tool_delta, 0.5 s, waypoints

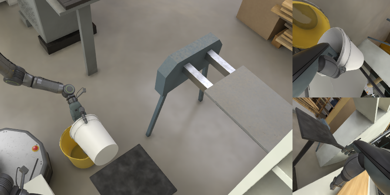R -210 1062 226, 31 93 -22, 93 -34 -14, 114, tips 18 -13 147, 25 124 148, 5 125 149, -15 125 145, -33 123 122. L -271 1593 903, 42 -27 -87, -23 -96 19, 0, tips 19 -45 147, 28 -61 149, 5 -61 149, -14 -60 144, -32 -72 129. Camera 2131, 5 82 57, 100 -6 0

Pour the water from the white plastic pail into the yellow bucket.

R500500500 L544522550528453498501t500472488i495521490m500509496r500503498l500501500
